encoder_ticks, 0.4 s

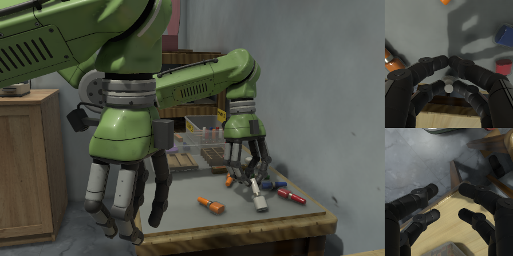R joints -24 -39 82 65 128 138 71, 389 -58 134, -1 0 -100, 17 99 0, 24, tips 18 -20 147, 18 20 147, -18 20 146, -18 -20 146. L joints 19 1 30 75 58 -126 -116, 519 287 64, 14 -19 -97, 81 58 0, 0, tips 18 6 146, 18 -8 146, -18 -12 147, -18 13 148. Torso joints 702. Base. Camera 533 -370 337, -21 95 -23, 97 22 1
1772,1608,2980,2783,3499,3620,2860,24,18,-20,147,18,20,147,-18,20,146,-18,-20,146,2262,2062,2385,2898,2706,615,734,0,18,6,146,18,-8,146,-18,-12,147,-18,13,148,702,0,0,2048

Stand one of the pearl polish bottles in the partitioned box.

1772,1607,2982,2782,3498,3622,2859,24,18,-20,147,18,20,147,-18,20,146,-18,-20,146,2256,2050,2496,2906,2826,408,893,0,18,3,145,18,-4,144,-18,-4,144,-18,6,144,702,0,0,2048
